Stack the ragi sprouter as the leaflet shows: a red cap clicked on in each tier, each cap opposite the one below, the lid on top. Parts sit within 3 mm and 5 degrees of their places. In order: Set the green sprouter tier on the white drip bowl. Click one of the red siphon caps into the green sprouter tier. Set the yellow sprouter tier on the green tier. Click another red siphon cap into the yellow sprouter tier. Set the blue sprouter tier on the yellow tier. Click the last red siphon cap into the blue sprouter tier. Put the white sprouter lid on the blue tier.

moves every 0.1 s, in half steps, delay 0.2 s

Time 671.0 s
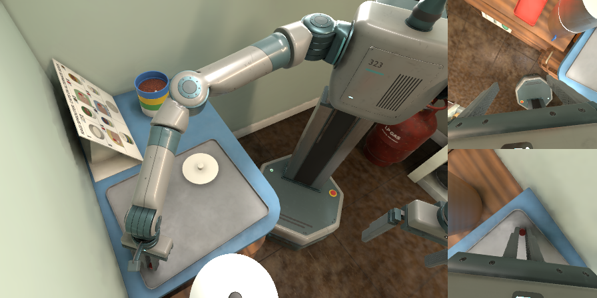C554 R455721291494598481404500528017e482622380 L605651288500600500408500539128e690590281

R491450627501488498500e450458624
R489458642501488498500e454470638
R488462646501488498500e461476642
R488464646501486498500e475482641
R488462646501486498500e483488643
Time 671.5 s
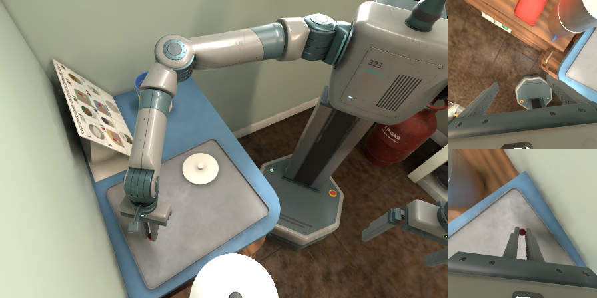C554 R452710313495598480402499522017e471611404 L605651288500600500408500539128e690590282

R490464647501486498500e492496644
R489464649501486498500e502500643
R487464648503486499500
R487464648503486499500
R488464646503488499500
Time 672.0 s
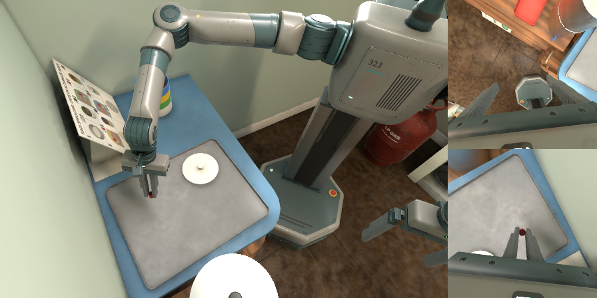C554 R449702345497598479401500511017e467608439 L605651288500600500408500539128e690590282

R488462646501488498500
R487462648501486498500
R487464648501486498500
R487464648502486501500
R487464648502488501500e560534607
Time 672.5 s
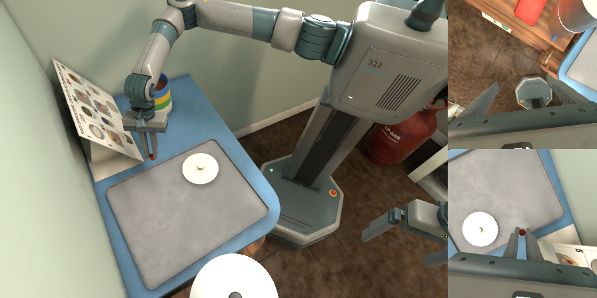C554 R446694378500598480400500501017e474613471 L605651288500600500408500539128e690590282

R487462648502488501500e562536597
R488464646501486498500e562532588
R488464646501486498500e561526578
R487464648503486499500e559518569
R487462648502488501500e557516561
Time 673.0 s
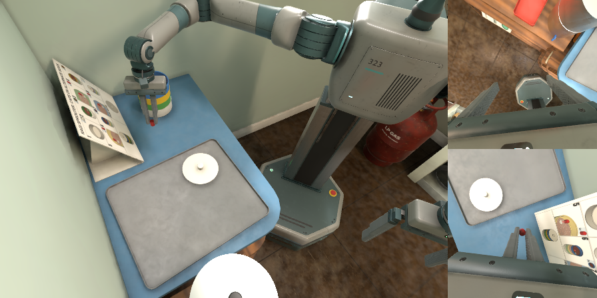C554 R443687411501598479400500491017e488620496 L605651288500600500408500539128e690590281

R487466645502488501500e555512556
R488480639502488501500e551508548
R490494628502488501500e542504539
R492506600503490499500e532502528
R494510569e520502517
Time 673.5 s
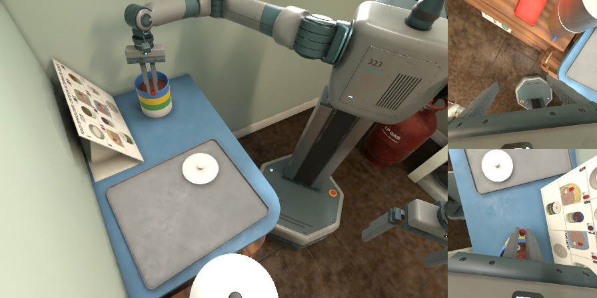C554 R440680440503598480402500482017e502624511 L605651288500600500408500539128e690590281

R497510537
R500504516
hold
R503496502499500502500
hold
